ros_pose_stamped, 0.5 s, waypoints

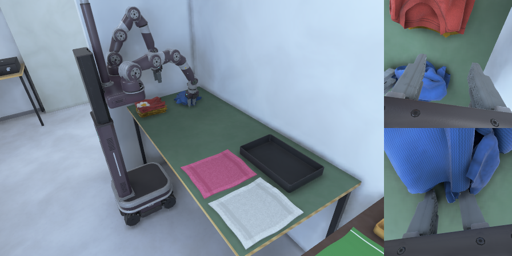R 531 -2 796, 0 24 -97, 100 1 0, 32. L 343 164 994, 2 0 -100, -1 100 0, 60. Base. Camera -260 -1556 1629, 38 76 -52, 87 -49 -7
right_pose: {position: {x: 0.5307, y: -0.0024, z: 0.7958}, orientation: {x: -0.698, y: -0.706, z: -0.084, w: 0.086}}
right_gripper: {position: 0.0316}
left_pose: {position: {x: 0.3426, y: 0.1636, z: 0.9938}, orientation: {x: -0.005, y: 1.000, z: 0.002, w: 0.009}}
left_gripper: {position: 0.0598}
base: {forward: 0.0000, left: 0.0000, turn_left: 0.000}

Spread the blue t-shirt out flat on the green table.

right_pose: {position: {x: 0.5304, y: -0.0020, z: 0.7928}, orientation: {x: -0.698, y: -0.706, z: -0.080, w: 0.086}}
right_gripper: {position: 0.0000}
left_pose: {position: {x: 0.3431, y: 0.1637, z: 0.9936}, orientation: {x: -0.005, y: 1.000, z: 0.002, w: 0.008}}
base: {forward: -0.0002, left: 0.0000, turn_left: 0.000}
